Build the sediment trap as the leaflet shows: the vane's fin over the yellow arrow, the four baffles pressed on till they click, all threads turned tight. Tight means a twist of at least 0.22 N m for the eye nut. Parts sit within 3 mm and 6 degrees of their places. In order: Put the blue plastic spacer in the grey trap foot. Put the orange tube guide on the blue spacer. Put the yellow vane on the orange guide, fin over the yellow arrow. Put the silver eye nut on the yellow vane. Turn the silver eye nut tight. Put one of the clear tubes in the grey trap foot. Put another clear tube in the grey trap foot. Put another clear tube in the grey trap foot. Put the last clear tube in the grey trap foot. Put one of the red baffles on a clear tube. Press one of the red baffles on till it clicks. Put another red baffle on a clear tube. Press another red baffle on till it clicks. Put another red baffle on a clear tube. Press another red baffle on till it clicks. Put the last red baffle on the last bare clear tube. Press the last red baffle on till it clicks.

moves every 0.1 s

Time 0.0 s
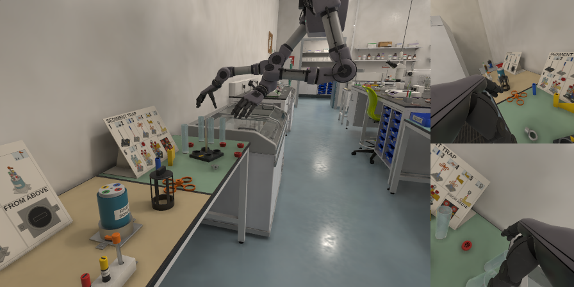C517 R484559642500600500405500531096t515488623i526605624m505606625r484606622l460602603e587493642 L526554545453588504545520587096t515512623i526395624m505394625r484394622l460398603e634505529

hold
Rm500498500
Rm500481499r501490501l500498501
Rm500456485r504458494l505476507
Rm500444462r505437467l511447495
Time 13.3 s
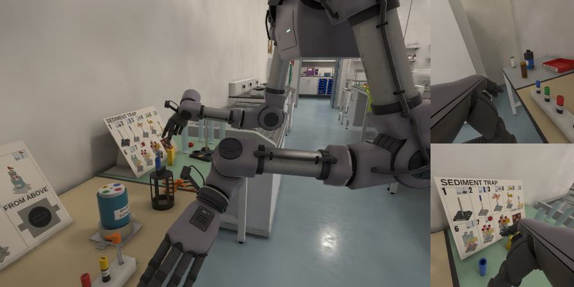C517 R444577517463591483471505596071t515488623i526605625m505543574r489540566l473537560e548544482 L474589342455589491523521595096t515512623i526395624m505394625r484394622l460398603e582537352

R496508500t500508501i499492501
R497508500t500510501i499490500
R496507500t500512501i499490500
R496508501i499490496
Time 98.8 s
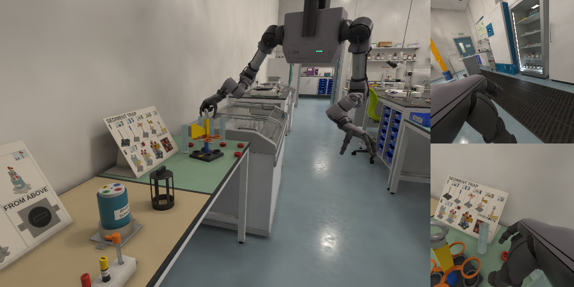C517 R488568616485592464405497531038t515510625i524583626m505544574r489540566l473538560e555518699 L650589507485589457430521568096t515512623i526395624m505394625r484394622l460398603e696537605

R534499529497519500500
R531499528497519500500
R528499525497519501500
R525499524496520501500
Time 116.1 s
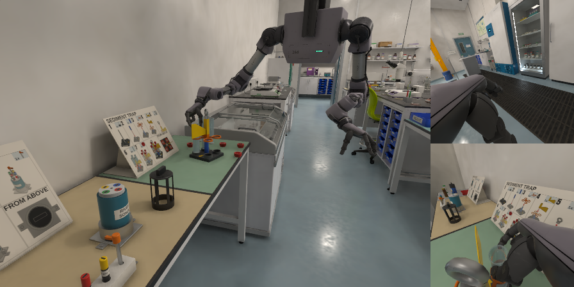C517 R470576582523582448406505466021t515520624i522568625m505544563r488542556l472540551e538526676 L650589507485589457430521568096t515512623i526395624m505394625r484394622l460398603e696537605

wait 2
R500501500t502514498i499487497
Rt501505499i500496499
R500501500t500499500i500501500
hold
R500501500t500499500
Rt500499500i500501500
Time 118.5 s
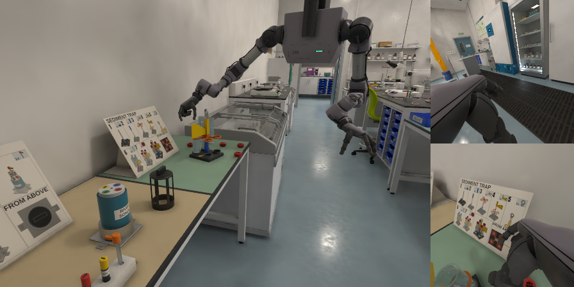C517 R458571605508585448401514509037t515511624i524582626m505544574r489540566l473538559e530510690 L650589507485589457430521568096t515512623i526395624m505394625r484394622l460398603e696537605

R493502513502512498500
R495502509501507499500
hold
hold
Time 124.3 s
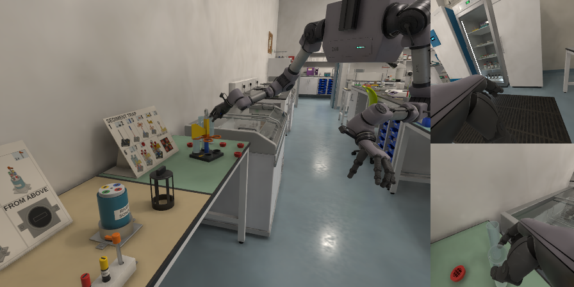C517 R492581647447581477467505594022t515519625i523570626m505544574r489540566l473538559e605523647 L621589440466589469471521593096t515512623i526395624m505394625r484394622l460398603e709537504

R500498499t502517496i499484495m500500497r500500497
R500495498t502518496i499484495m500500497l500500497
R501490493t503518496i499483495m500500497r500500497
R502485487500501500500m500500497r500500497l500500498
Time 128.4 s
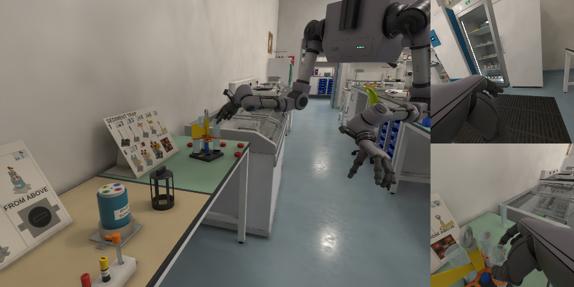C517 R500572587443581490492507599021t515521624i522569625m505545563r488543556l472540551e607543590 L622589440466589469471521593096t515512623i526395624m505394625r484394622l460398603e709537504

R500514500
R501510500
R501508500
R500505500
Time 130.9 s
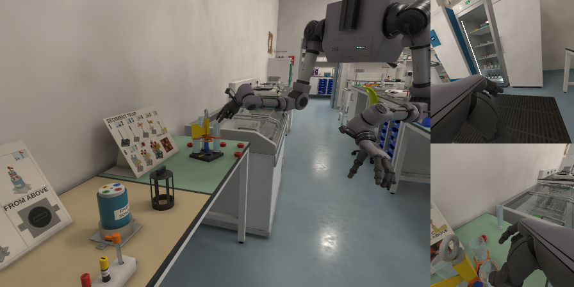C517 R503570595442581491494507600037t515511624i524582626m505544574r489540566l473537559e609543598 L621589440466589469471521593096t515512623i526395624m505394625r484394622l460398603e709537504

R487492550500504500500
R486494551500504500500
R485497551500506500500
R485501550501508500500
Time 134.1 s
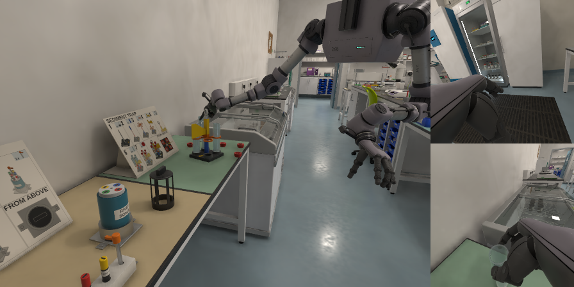C517 R475581661441581507518505598021t514520624i522569625m505544572r489540564l473537558e578525622 L621589440466589469471521593096t515512623i526395624m505394625r484394622l460398603e709537504

R497485497i499483496m500500497r500500497
R495478494498499499500m500500497l500500498
R491468489497498498500m500500497r500500497l500500498
R487462484497497497500
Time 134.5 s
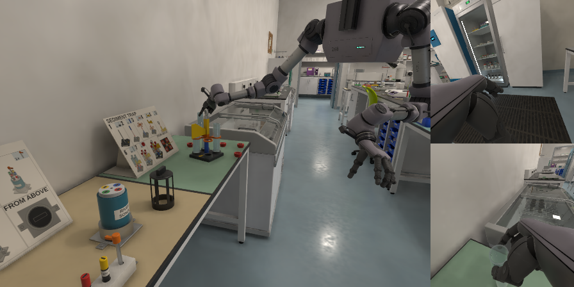C517 R473572658442581503517508598021t514521624i522569626m505544568r489540560l473537555e578523625 L622589440466589469471521593096t515512623i526395624m505394625r484394622l460398603e709537504

R483457477496497497500m500500497r500501497l500500498
R481458471496497497500
R479459468497498497500i499483495m500500497r500501498l500501498
R479461465497498497500
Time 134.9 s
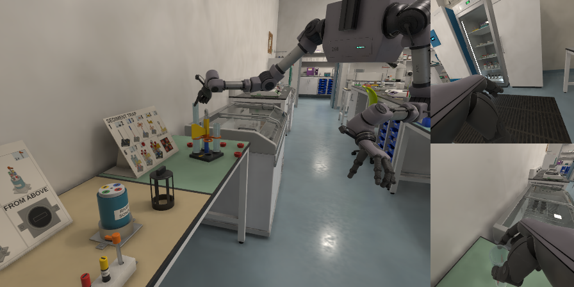C517 R466555647445584497513512598021t514521624i522569626m505544565r488541557l473538553e570519621 L622589440466589469471521593096t515512623i526395624m505394625r484394622l460398603e709537504

R479463463497499498500m500501498r500501498l500501498
R480464462498499498500
R482466459498499498500
R483466457t504517497m500501499r500501500l500501499
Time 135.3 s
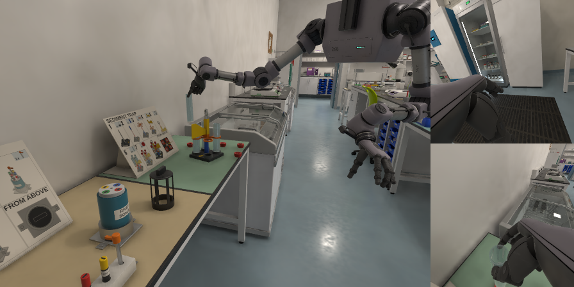C517 R458540631448585493512515598021t514521624i522568626m505545563r488542556l473539551e560514608 L621589440466589469471522593096t515512623i526395624m505394625r484394622l460398603e709537504

R485467455499500499500
R489470454
R493472451499500499500
R498475449499501499500
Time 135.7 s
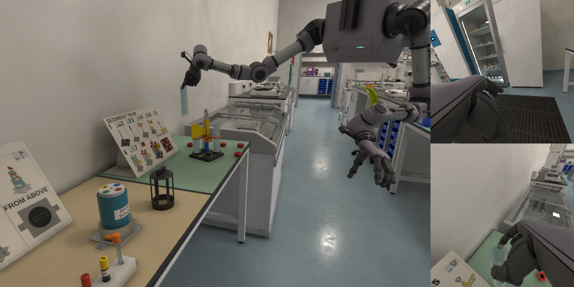C517 R453527611449586492512517598022t515520624i522569626m505546563r488543556l472539551e553506592 L621589440466589469471522593096t515512623i526395624m505394625r484394622l460398603e709537504

R504480449
R510483449
R518489451500501500500
R525494452500502500500
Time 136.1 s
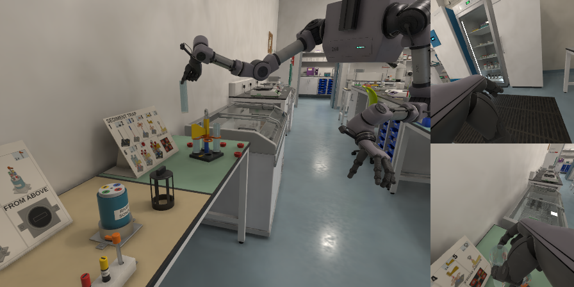C517 R457520590449586492513517598022t515520624i522569626m505546563r488543556l472539551e553505578 L621589440466589469471521593096t515512623i526395624m505394625r484394622l460398603e709537504

R533502458500504499500
R538508465501505500500
R541517471502507501500
R543526476503509501500
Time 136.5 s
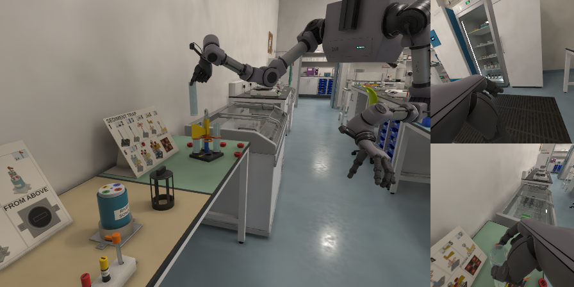C517 R471522575448585497520516597022t515520624i522569626m505546563r488543556l472539551e562513568 L621589440466589469471521593096t515512623i526395624m505394625r484394622l460398603e709537504

R540534483504511502500
R535539489505512503500
R526543494505511503500
R519543496505510503500
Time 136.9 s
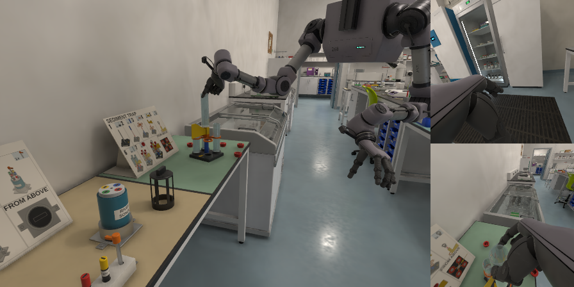C517 R486537570445583511535511593022t515520624i522569626m505546563r488543556l472539551e575523563 L622589440466589469471521593096t515512623i526395624m505394625r484394622l460398603e709537504

R512537498504507503500
R507529499503505502500
R503520499502503501500
R500511500501502500500
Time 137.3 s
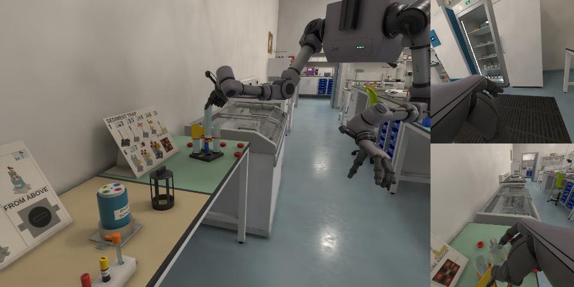C517 R489550569444580520542507590022t515520624i522569626m505546563r488543556l472539551e580526562 L621589440466589469471521593096t515512623i526395624m505394625r484394622l460398603e709537504

R500504500
hold
R500500500
hold
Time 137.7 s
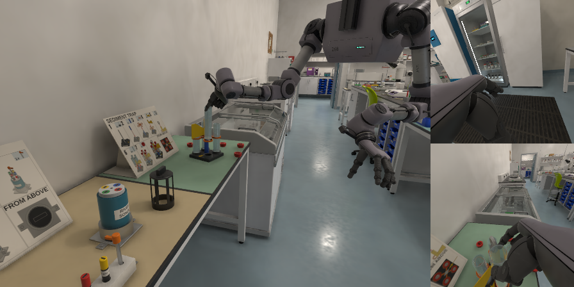C517 R490551569444581520543507590022t515520624i522569626m505546563r488543556l472539551e580526562 L621589440466589469471521593096t515512623i526395624m505394625r484394622l460398603e709537504

hold
hold
R500501501
R499503502
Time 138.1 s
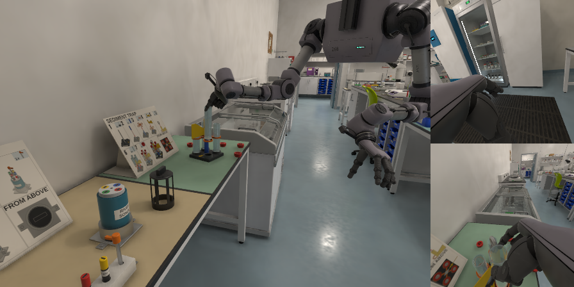C517 R489551570444581520543507590022t515520624i522569626m505546563r488543556l472539551e580526562 L621589440466589469471521593096t515512623i526395624m505394625r484394622l460398603e709537504

R499505501
R500506500
R501509500
R501510500
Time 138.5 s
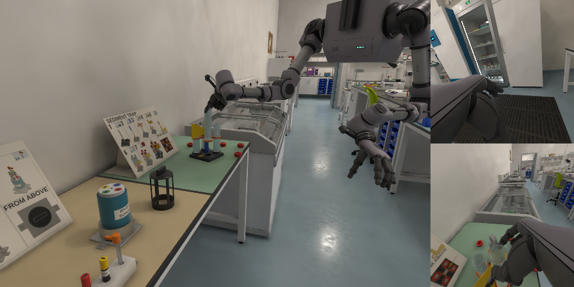C517 R489554570444581520543507590022t515520624i522569626m505546563r488543556l472539551e580526563 L621589440466589469471521593096t515512623i526395624m505394625r484394622l460398603e709537504

R500507500
hold
hold
hold
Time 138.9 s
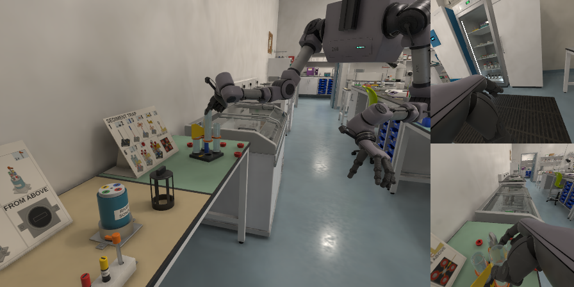C517 R489556570444581520543507590022t515520624i522569626m505546563r488543556l472539551e580527563 L621589440466589469471521593096t515512623i526395624m505394625r484394622l460398603e709537504

R500500500
R500502500
R500512500
R500524501
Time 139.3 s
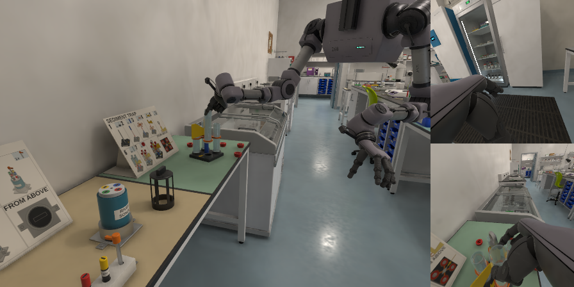C517 R489557570444581520543507590022t515520624i522569626m505546563r488543556l472539551e580527563 L621589440466589469471521593096t515512623i526395624m505394625r484394622l460398603e709537504

R500533501
R500535501
R500529500
R500522500
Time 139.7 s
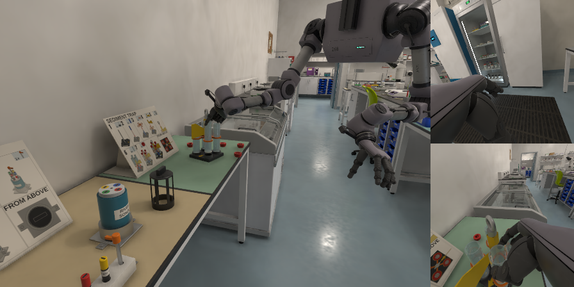C517 R489571570444581520543507590022t515520624i522569626m505546563r488543556l472539551e580527564 L621589440466589469471521593096t515512623i526395624m505394625r484394622l460398603e709537504

R500514500
R499510500
R499507500
R499505500
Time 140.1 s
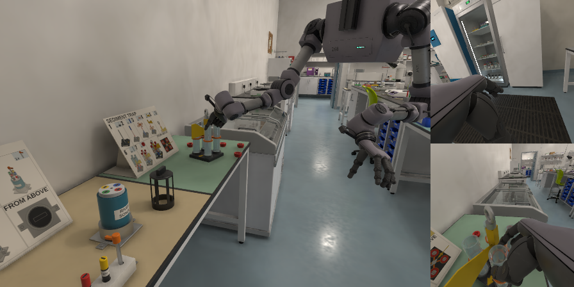C517 R489576570444581520543507590022t515520624i522569626m505546563r488543556l472539551e579526563 L621589440466589469471521593096t515512623i526395624m505394625r484394622l460398603e709537504

hold
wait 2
R500500500
Rt502513497i499487496l500501500
R500501500t501504499i500496499
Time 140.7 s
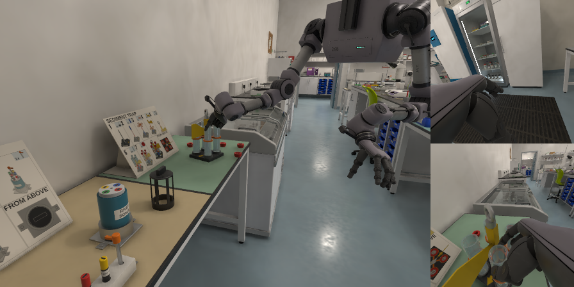C517 R489577570444581520543507590022t515520624i522569626m505546563r488543556l472540551e579526563 L621589440466589469471521593096t515512623i526395624m505394625r484394622l460398603e709537504

R500502500t500499500i500501500l500499500
Rl500499500
Ri500501500
Rt500499500i500501500
Rt500497500i500503500
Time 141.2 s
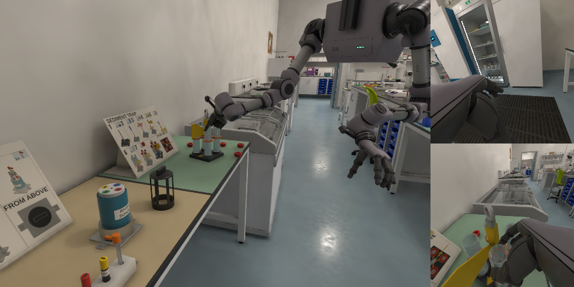C517 R489577570444581520543507590025t515518624i523571626m505546563r488543556l472539551e579526563 L621589440466589469471521593096t515512623i526395624m505394625r484394622l460398603e709537504

Rt500493500i501508500m500499503r500499503l500499502
Ri501508500m500498507r500499505l500499504
Rt500497500m500498507r500499505l501498505
Rt500502500i500501500m500499507r500499505l500499505
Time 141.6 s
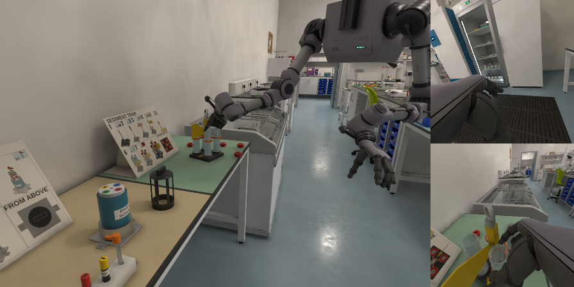C517 R489577570444581520543507590034t515512624i523579626m505543569r488542561l473537555e579526563 L621589440466589469471521593096t515512623i526395624m505394625r484394622l460398603e709537504

R504493498t500499500i500502500m500500505r500499505l500500505
R511484496t500496500i500505500r500499504
R520480503499499500500m500500502r500499503
R526481515499497499500m500500501
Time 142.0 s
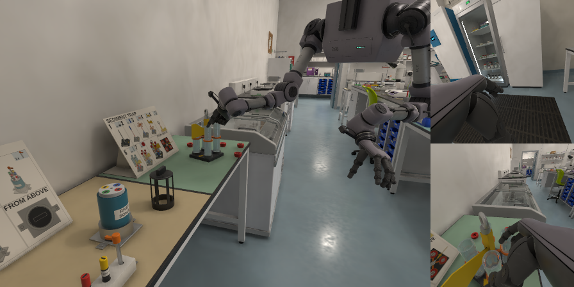C517 R494571570444581518541508591039t515509624i524583626m505543574r489540566l473538559e584530564 L621589440466589469471521593096t515512623i526395624m505394625r484394622l460398603e709537504

R532485530499496499500
R535490540499495499500
R536500546499494499500
R535509547499494499500
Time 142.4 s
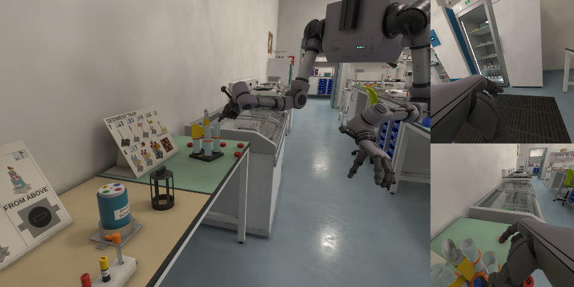C517 R509568587444582512534510594040t515509624i524584626m505543574r489540566l473538559e601540577 L621589440466589469471521593096t515512623i526395624m505394625r484394622l460398603e709537504

R531519545500494499500
R528527544500494499500
R522533542501495499500
R516537542501495499500
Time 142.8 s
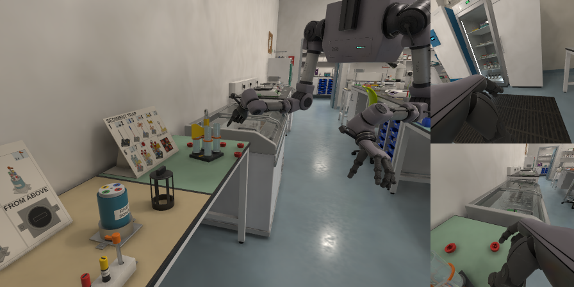C517 R519580604444583508526509596040t515509624i524584626m505543574r489540566l473538559e615544596 L622589440466589469471521593096t515512623i526395624m505394625r484394622l460398603e709537504

R509540542501495499500
R504540542501496499500
R499538540502497500500
R496537539502497500500
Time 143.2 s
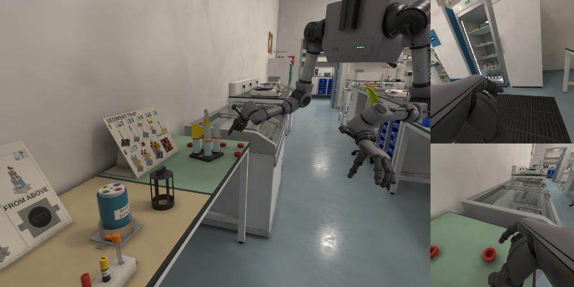C517 R520597621444583506521507598040t515509624i524584626m505543574r489540566l473538559e619543612 L621589440466589469471521593096t515512623i526395624m505394625r484394622l460398603e709537504

R494532532501497499500
R493526523501497499500
R494516512501498500500
R497507504
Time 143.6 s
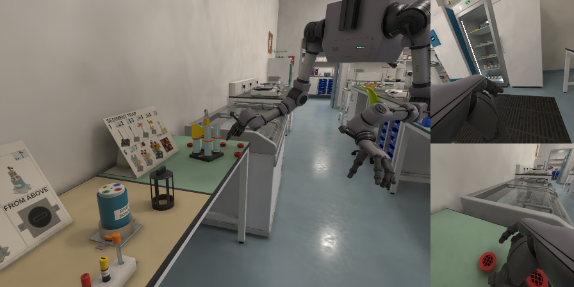C517 R518606630445583506518505598040t515509624i524584626m505543574r489540566l473538559e616541616 L621589440466589469471521593096t515512623i526395624m505394625r484394622l460398603e709537504

R499501501
hold
hold
R500500500
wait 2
R495508500
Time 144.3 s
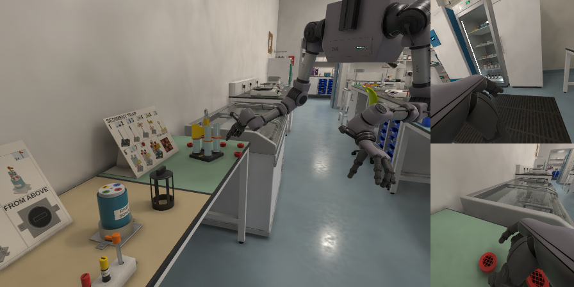C517 R518606630445583506518505598040t515509624i524584626m505543574r489540566l473538559e616541616 L621589440466589469471521593096t515512623i526395624m505394625r484394622l460398603e709537504

R490516501501501500500t501502500i500499500
R486521501t501506500i500496500
R486520500t500505500
R489516500i500495500
